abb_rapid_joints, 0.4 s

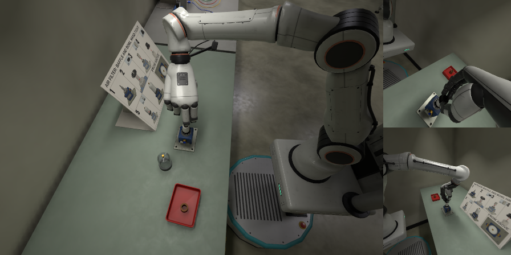R joints 24 26 80 -7 116 -162, 568 -107 161, 0 0 -100, -12 99 0, 18, tips 22 49 175, 33 88 178, 9 88 178, -14 61 80, -31 59 72. Torso joints 486. Base. Camera 543 301 722, 2 -53 -85, -100 -5 1
MoveAbsJ [23.6,25.5,80.4,-7.1,115.6,-162.5], vmax, fine, tool0;
g_MoveTo 18.2;
Set_thumb [22.4,48.8,175.0];
Set_index [33.2,88.3,177.6];
Set_middle [9.2,88.5,178.0];
Set_ring [-14.2,60.6,79.5];
Set_little [-31.0,59.2,72.3];
Set_torso [485.7];
Set_base [0.0,0.0,0.0];

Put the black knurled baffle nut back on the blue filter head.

MoveAbsJ [20.6,28.9,77.7,-9.7,118.3,-167.0], vmax, fine, tool0;
g_MoveTo 3.5;
Set_thumb [22.5,55.0,173.2];
Set_index [32.9,85.3,176.6];
Set_middle [9.0,82.9,175.8];
Set_ring [-14.3,60.6,79.1];
Set_little [-30.3,59.0,72.8];
Set_base [-0.2,0.0,0.0];
